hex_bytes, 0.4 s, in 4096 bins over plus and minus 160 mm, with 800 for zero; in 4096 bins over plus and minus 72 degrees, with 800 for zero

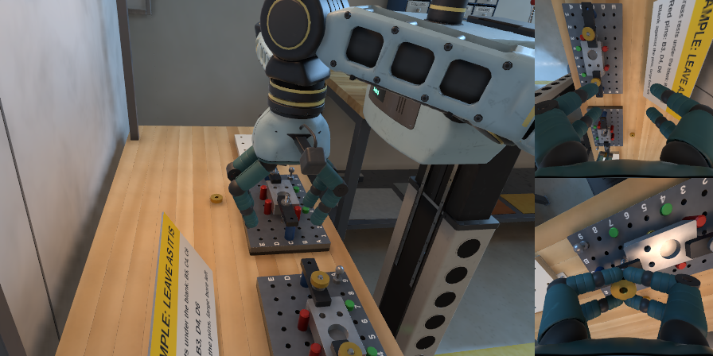R 60 424 799, 0 100 0, -19 0 -98, 0, tips 19 -8 107, 19 7 108, -19 8 108, -19 -8 108. L 41 265 381, 0 100 0, -99 0 -17, 64, tips 19 40 124, 19 -39 124, -19 -40 124, -19 40 124. Base. Camera 516, 4 50 87, 100 -9 0

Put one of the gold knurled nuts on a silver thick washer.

7E77F7824800800800FEF8008008008008008008008008008008008008008008008008008006E0800800800800800800800800800800800800800800800
